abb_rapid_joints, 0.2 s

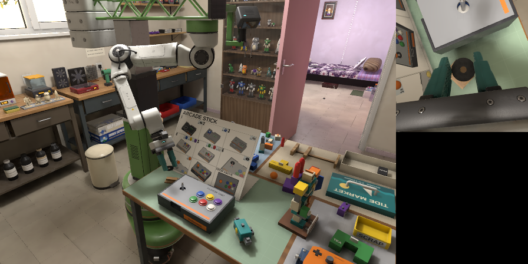R joints 154 93 -138 118 -100 16 -21, 346 -315 98, 50 -18 -85, -34 -94 1, 37. Torso joints 516. Base. Camera 903 -1016 686, -46 78 -43, 86 50 -1
MoveAbsJ [154.0,93.1,-137.7,118.0,-99.5,16.1,-21.0], vmax, fine, tool0;
g_MoveTo 37.2;
Set_torso [516.3];
Set_base [0.0,0.0,0.0];

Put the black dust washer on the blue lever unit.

MoveAbsJ [154.1,91.1,-127.3,119.4,-110.1,25.9,0.8], vmax, fine, tool0;
g_MoveTo 34.4;
Set_torso [512.7];
